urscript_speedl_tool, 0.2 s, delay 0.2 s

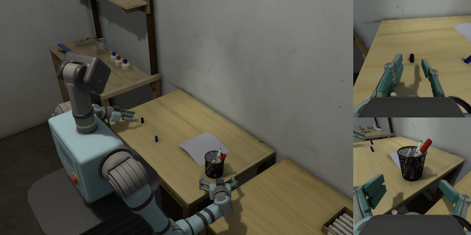R 141 1076 1053, 0 34 94, 100 0 0, 120. L -277 1080 1542, 77 48 42, 48 0 -88, 46. Camera 1139, -2 58 82, 100 3 0

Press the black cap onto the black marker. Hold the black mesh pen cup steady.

speedl(in_tool([0.031, -0.004, 0.192, 0.01, 0.00, -0.02]), a=5) # right
rq_move(0) # right
speedl(in_tool([0.004, 0.001, 0.093, 0.00, 0.00, 0.00]), a=5) # left
rq_move(157) # left
